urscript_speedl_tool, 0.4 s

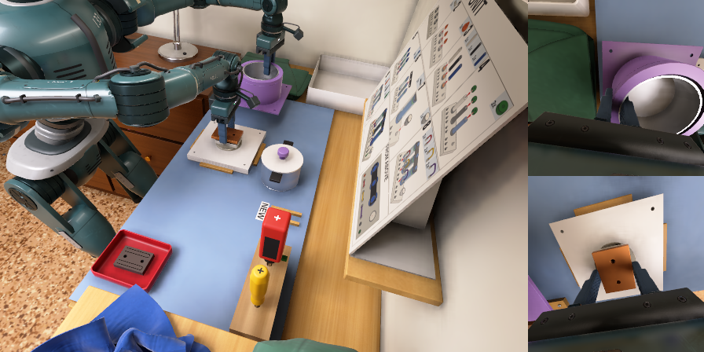R -68 583 743, 1 100 0, -27 1 -96, 56. L 51 514 1004, 0 100 1, -46 1 -89, 14. Base. Camera 654, 5 71 70, 100 -7 0

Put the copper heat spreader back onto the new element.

speedl(in_tool([0.000, 0.000, -0.025, 0.00, 0.00, 0.00]), a=5) # right
rq_move(149) # right
speedl(in_tool([0.000, 0.000, 0.000, 0.00, 0.00, 0.00]), a=5) # left
rq_move(255) # left
set_base([0.000, 0.000, 0.000])
